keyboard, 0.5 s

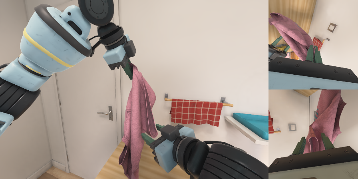R 62 204 302, -40 23 89, -86 24 -46, 53. L -8 10 359, 37 75 55, 19 -64 74, 3. Base. Head 20 10. Camera 605, 0 17 98, 100 0 0

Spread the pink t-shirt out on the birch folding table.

R> x18 L> x2
